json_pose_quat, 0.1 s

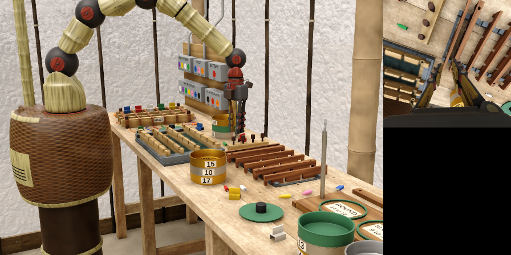R 507 -488 135, 0 1 -100, 0 -100 -1, 26. Base. Camera -895 -1664 605, 68 69 -25, 71 -71 -3
{"arm": {"position": [0.507, -0.488, 0.135], "rotation": [0.003, -1.000, -0.002, 0.002], "gripper": 0.026}, "base": [0.000, 0.000, 0.000]}

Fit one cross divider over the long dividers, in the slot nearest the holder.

{"arm": {"position": [0.526, -0.554, 0.134], "rotation": [-0.001, -0.994, 0.113, -0.003]}}
